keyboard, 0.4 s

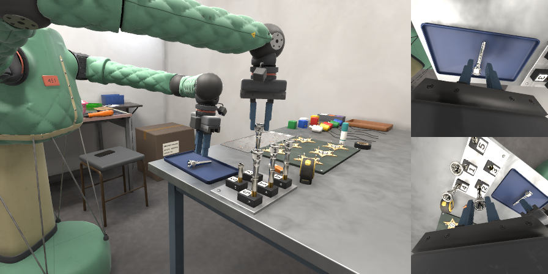R 147 136 639, 0 100 0, -100 0 9, 26. L -8 252 764, -9 99 -6, 55 0 -83, 28. Camera 1106, 0 26 97, 100 -2 0

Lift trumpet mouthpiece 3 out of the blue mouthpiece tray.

R> f17 x25 L> d1 f28
